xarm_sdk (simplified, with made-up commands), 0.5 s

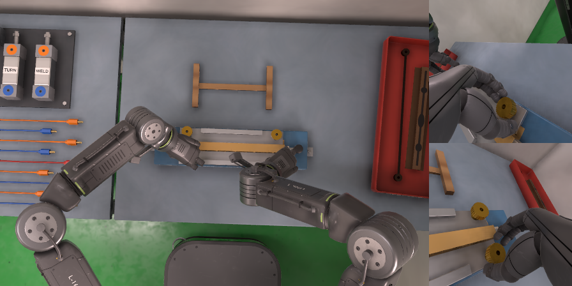R 491 -115 69, 0 1 -100, 62 -78 -1, 35, tips 12 15 105, 20 63 106, 5 64 105, -8 34 56, -18 32 50. L 491 116 69, 0 1 -100, 45 89 1, 35, tips 13 -16 104, 20 -63 105, 5 -63 105, -8 -34 55, -18 -33 50. Base. Camera 404 35 1240, 11 1 -99, 3 -100 0
right.set_servo_cartesian([490.9, -114.7, 69.3, -179.6, -0.2, 38.3])
right.set_gripper_position(374)
right.move_thumb(12.4, 15.4, 104.5)
right.move_index(20.3, 63.4, 105.8)
right.move_middle(5.3, 63.5, 105.5)
right.move_ring(-8.0, 33.7, 55.6)
right.move_little(-17.6, 32.3, 49.5)
left.set_servo_cartesian([490.7, 116.2, 69.3, 179.6, -0.1, 152.9])
left.set_gripper_position(367)
left.move_thumb(12.5, -15.8, 104.4)
left.move_index(20.2, -62.8, 105.3)
left.move_middle(5.3, -63.5, 105.4)
left.move_ring(-8.3, -33.8, 55.1)
left.move_little(-18.0, -33.1, 49.7)
base.move(0.0, 0.0, 0.0)

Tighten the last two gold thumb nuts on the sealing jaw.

right.set_servo_cartesian([488.5, -113.7, 70.5, -180.0, -0.3, 102.8])
right.set_gripper_position(378)
right.move_thumb(12.4, 15.2, 104.5)
right.move_index(20.3, 63.9, 105.8)
right.move_middle(5.2, 64.1, 105.5)
right.move_ring(-8.1, 33.7, 55.7)
right.move_little(-17.4, 32.4, 49.5)
left.set_servo_cartesian([489.7, 115.7, 70.7, 179.8, 0.1, 217.8])
left.move_thumb(13.1, -15.0, 104.4)
left.move_index(20.7, -63.0, 105.1)
left.move_middle(5.3, -63.4, 105.4)
left.move_ring(-8.3, -33.8, 54.8)
left.move_little(-17.8, -33.1, 49.7)
